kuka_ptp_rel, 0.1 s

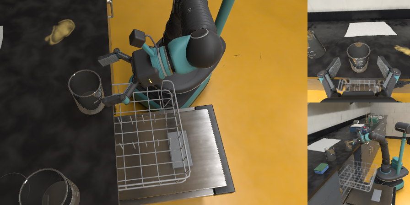R joints -34 23 44 -66 86 -116, 668 150 439, 69 -64 -34, -68 -74 0, 96. Torso joints 79. Camera 851 404 916, -40 -24 -88, -61 79 6

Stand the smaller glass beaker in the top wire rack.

PTP_REL {A1 1.01, A2 0.04, A3 0.57, A4 0.34, A5 -1.11, A6 0.17}
